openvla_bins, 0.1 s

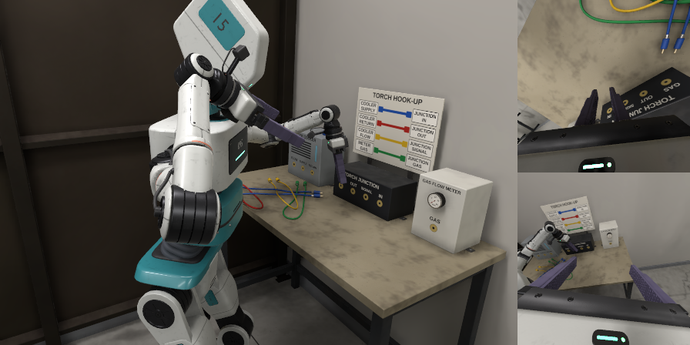R 61 -109 886, 72 32 61, 37 56 -74, 128. L 324 26 1451, 22 96 19, 2 -20 98, 28. Base. Camera 1470, 1 -95 -33

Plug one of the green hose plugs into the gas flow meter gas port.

128 128 128 128 128 128 255 123 128 140 142 140 134 56 128 128 128
